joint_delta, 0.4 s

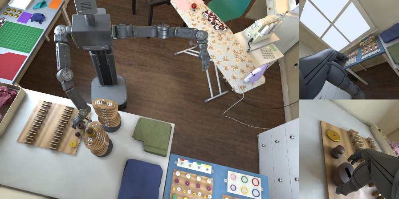R joints 72 5 -125 39 -113 66 -61, 630 -185 47, 0 -1 -100, 44 -90 1, 68, tips 13 -1 105, 20 80 105, 5 79 105, -8 34 56, -18 33 50. L joints 144 85 -112 35 106 -73 -48, 400 756 490, 30 3 -95, -95 -9 -30, 81, tips 13 10 103, 18 -89 104, 3 -90 105, -11 -90 102, -24 -88 86. Torso joints 838. Base. Camera 1130 211 1569, -41 12 -90, 12 99 8

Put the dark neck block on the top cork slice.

R478483501456500486487501t500500500m500500500r500500500l500500500 L500500500500500500500500 B500500500
